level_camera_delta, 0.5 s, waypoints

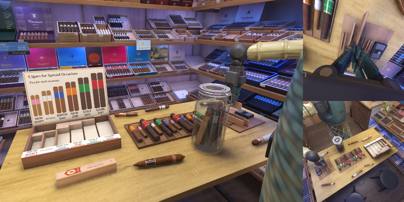R 402 322 869, 0 100 0, 86 0 50, 4. Base. Camera 1189, 0 36 93, 100 -1 0

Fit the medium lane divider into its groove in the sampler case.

R298501458502504501496 B500500500
